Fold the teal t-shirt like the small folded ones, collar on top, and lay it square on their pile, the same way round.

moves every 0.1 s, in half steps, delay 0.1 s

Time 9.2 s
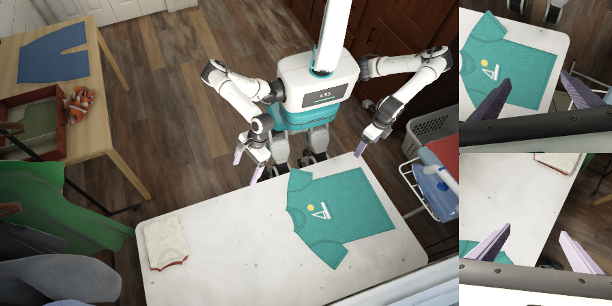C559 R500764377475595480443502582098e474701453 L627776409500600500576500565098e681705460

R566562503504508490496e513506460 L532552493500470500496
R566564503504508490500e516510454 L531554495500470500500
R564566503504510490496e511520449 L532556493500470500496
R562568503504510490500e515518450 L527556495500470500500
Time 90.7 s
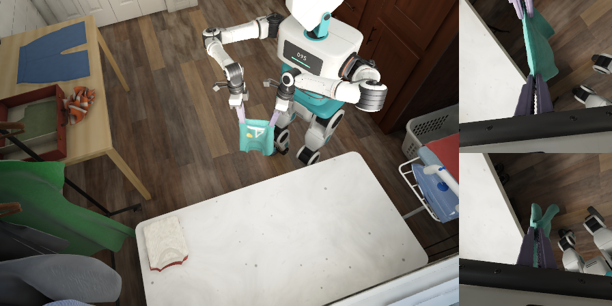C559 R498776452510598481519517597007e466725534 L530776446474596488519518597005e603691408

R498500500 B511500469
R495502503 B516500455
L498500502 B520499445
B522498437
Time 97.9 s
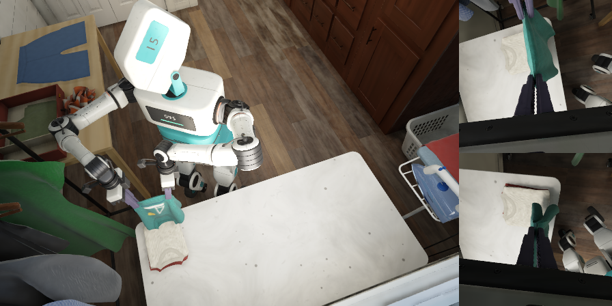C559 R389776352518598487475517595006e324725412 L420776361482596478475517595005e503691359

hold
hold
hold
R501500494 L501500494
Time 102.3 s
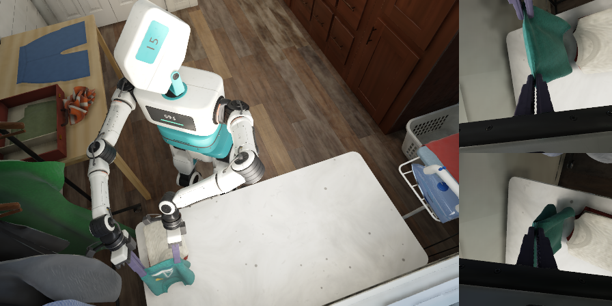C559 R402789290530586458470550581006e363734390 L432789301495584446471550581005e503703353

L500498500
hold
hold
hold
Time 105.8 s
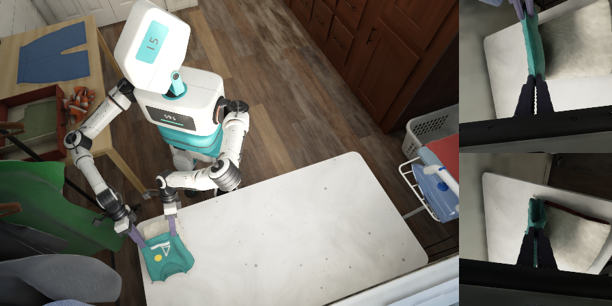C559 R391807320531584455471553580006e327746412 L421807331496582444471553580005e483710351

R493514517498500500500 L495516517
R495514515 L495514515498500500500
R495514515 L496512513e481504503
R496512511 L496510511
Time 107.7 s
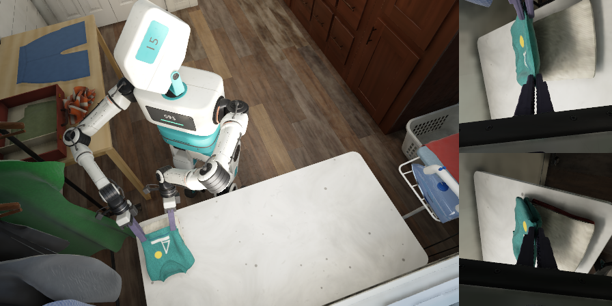C559 R388815328531583454472554579006e322750419 L418815339497581442471555578005e474715351

R493514515 L494514513
R493516515 L493516515498500500500
R495518515 L493518517
R495518517498498500500 L493518519
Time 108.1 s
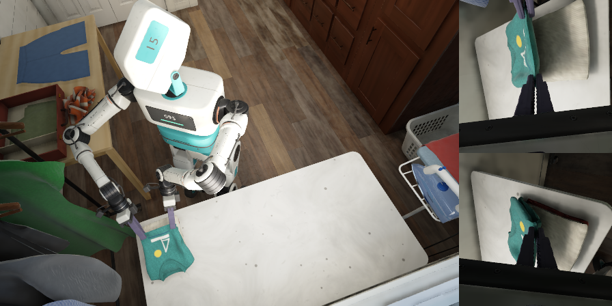C559 R386818331532582453472555579006e320752422 L417818342498581441471556578005e471718352

R493520519 L493520517
R493520519 L493520517498500500500
R495520519 L493520519
R493522519498500500500 L493522519498500500500
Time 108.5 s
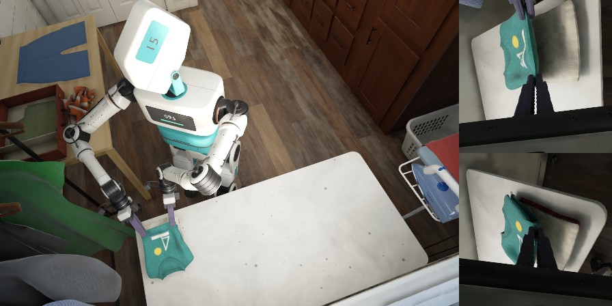C559 R385822335533582453472556578006e318753426 L415822346498580440471557577005e466722353

R493522519 L493522519
R493520519 L495522519498500500500
R493520519 L495520517
R495520517 L493518517
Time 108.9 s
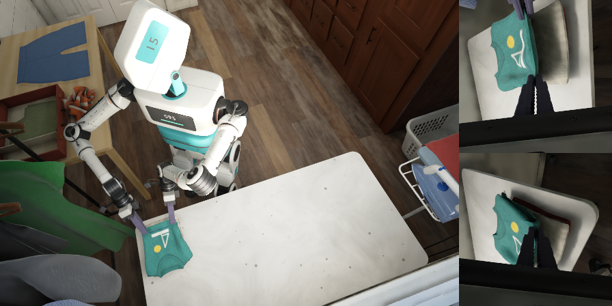C559 R383827339533581452472557577006e316755430 L414827350498580439472558577005e462727355

R495518517 L493516517
R495516517 L495516517e482510509
R495514515 L493514515
R494512513 L494512513
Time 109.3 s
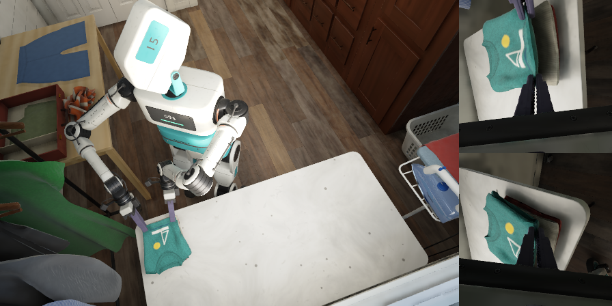C559 R382831343533581452472557577006e315757433 L412831354498579439472558576005e458731356

R494510511 L496512511
R496510511 L498510512
R498508510 L498508510
R499506508 L497506508
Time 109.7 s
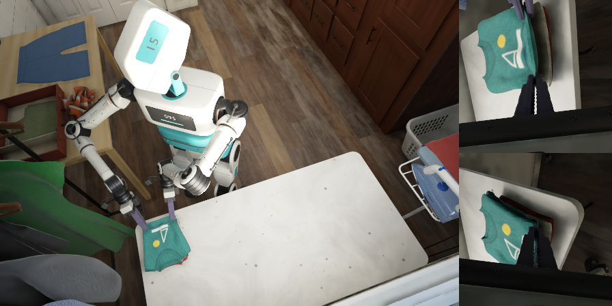C559 R381833345533581452472557577006e314758435 L411833356498579439472558576005e456733358

hold
hold
hold
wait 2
R498502502498502500500 L501502504502502500500
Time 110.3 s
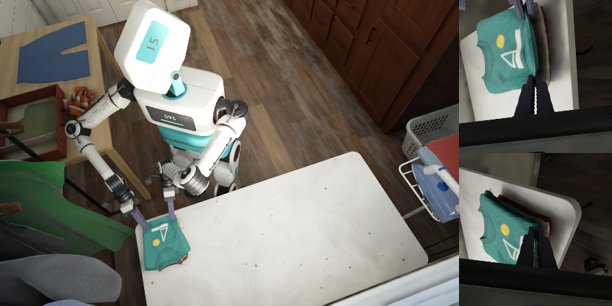C559 R381834347533581452472557577006e314758436 L411834357498579439472558576005e455734358

R497504504 L501504506
R497504506 L499504508
R497504506 L498504510
hold
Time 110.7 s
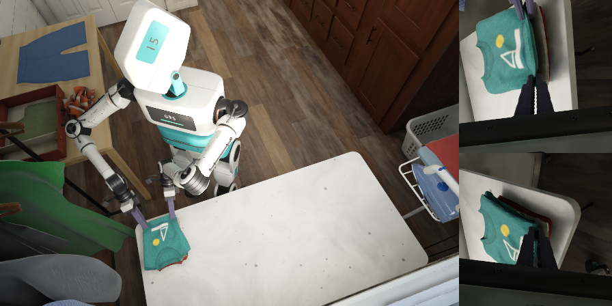C559 R380834347533581451473558577007e314758437 L411834358498579439472558577005e455734358

hold
hold
L500500500500500500500
hold
hold
hold
L500500500
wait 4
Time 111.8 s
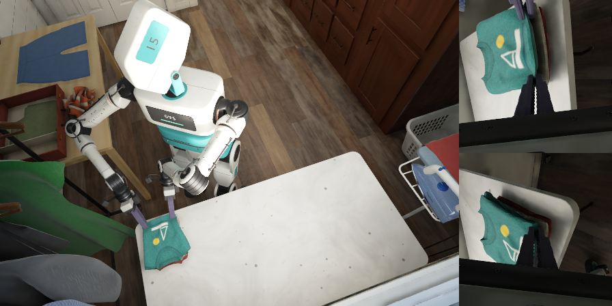C559 R380835348533581451473558577007e314758437 L411834359498579439472558577005e454734358

R500502500500500500521 L500500500500500500523
hold
hold
hold
R500502502
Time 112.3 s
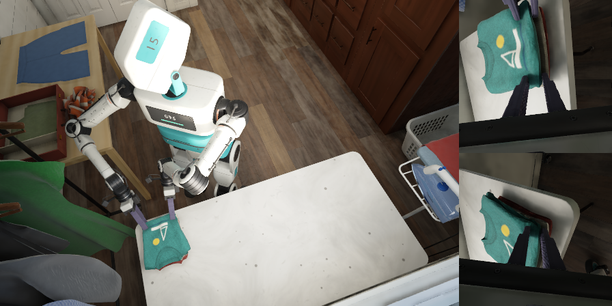C559 R380835348533581451473558577028e314758438 L411834359498579439472558577028e454734359

hold
hold
hold
hold
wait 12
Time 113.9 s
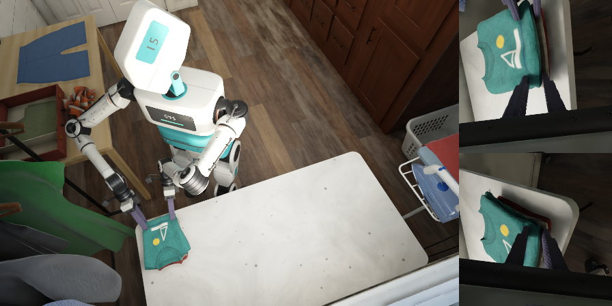C559 R380835348533581451473558577028e314758438 L411834359498579439472558576028e454734358

hold
R499496504502500500500 L499500506502500498500
R497490508 L498498512506500499500
R494486509504498503500 L498492514506498501500
R494484511 L498484514504500501500
R492480513506500503500 L498480514506500501500
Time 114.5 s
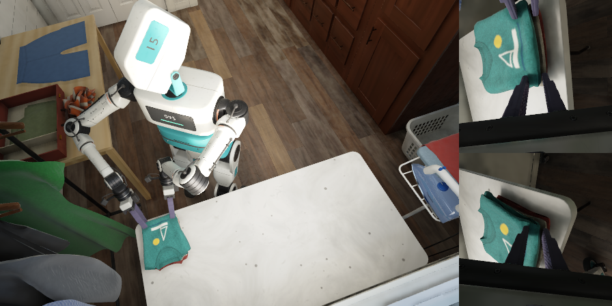C559 R379833349532582452472556578028e313757438 L410833361498581442472556578028e455734358

R492476513508502501500 L498478514508500503500
R492472513510500504500 L497474516510500504500
R492470513513500504500 L499470516513500504500
R490468512517500505500 L500466514515500507500
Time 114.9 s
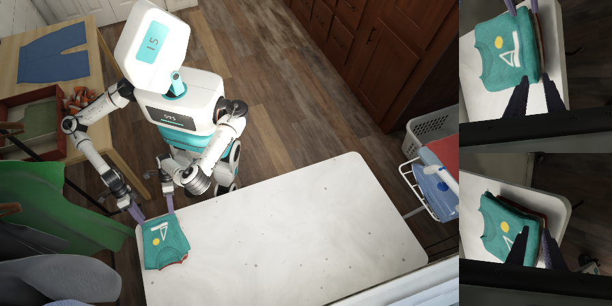C559 R378828352530585457471552580028e311753438 L410828364496584446471551581028e457730357

R490464508517500507500 L502464513517500507500
R493460503515500507500 L503460507517500505500
R494460499515500505500 L506460503513500504500
R494460497513500504500 L506460501511500504500
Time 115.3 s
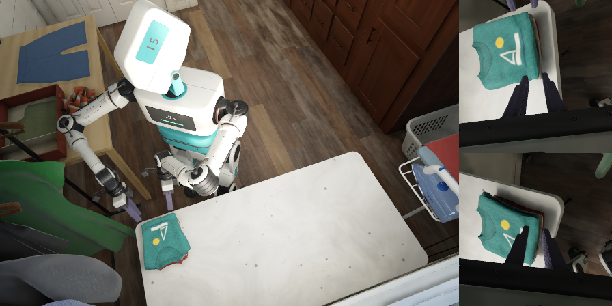C559 R376820354526591467469540586028e311748434 L410820367492590457469539587028e466724353

R496458497511500504500 L506460501511500504500
R494458497511500504500 L506458499511498504500
R495460495511498504500 L506460499512498502500e538470494
R495462493510500504500 L506462499510500502500
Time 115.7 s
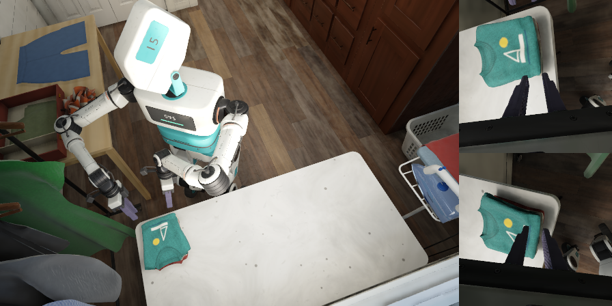C559 R375810354523594476468530590028e313743429 L411811367489593465467530590028e475718351

R495462493508500503500 L507462497508500503500
R497462493508500503500 L509464495508500503500
R497464493506500501500 L507464495506500501500
R497468491504500501500 L507468495504500501500
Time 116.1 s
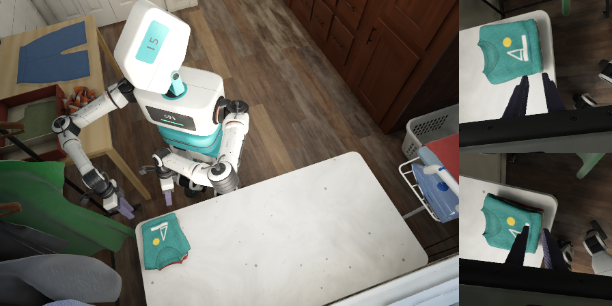C559 R374802352521596483467523591028e315738424 L413802366487595472467523591028e483713350

R497472491 L507472495502500500500
R499474492502500500500 L505474495502500500500
R499478492 L505478495
R499482492 L505482493
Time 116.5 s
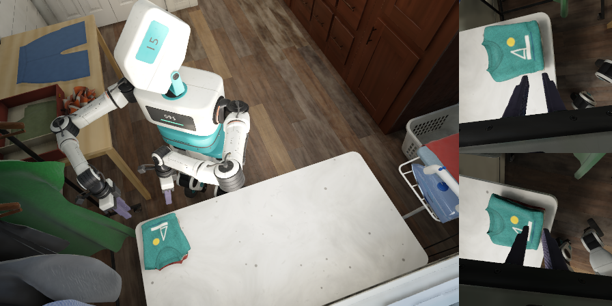C559 R373795350520597485467521592028e316735422 L415796365486596474467520592028e488710350

R501486494 L503486494
hold
hold
R498500500 L500500500
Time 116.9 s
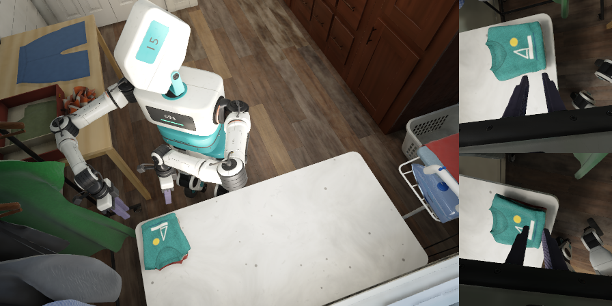C559 R373792349520597485467521592028e317734421 L415792364486596474466520592028e490709351

hold
R500500500502500502540 L502498500502500500540
R499496504502500502540 L502494502502500500540
R501492506504500503540 L503488507502500502540
R500484510506500501540 L502482511504500503540
